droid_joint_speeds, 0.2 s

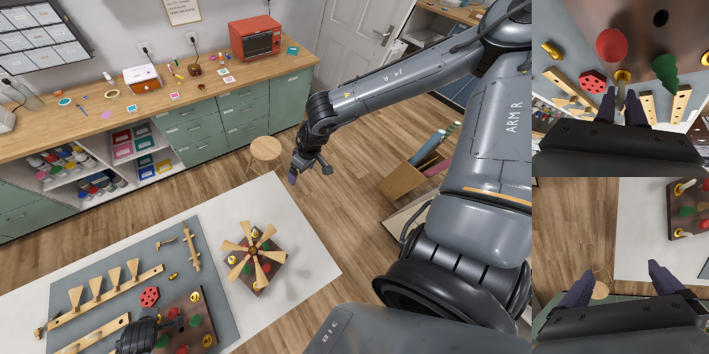R joints -31 128 9 126 -50 12 143, 370 -385 297, 0 0 -100, 0 100 0, 94. L joints -13 28 -12 115 -12 -85 79, 399 322 93, 30 29 -91, -70 71 0, 21. Torso joints 585. Base. Camera 209 -47 862, 37 -35 -86, -69 -72 0

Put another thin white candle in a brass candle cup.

[0.00, 0.00, 0.00, 0.00, 0.00, 0.00, 0.00, 0.00, -0.03, -0.06, 0.07, 0.15, -0.02, -0.14, -0.06, 0.72, 0.000, 0.000, 0.000, 0.00]
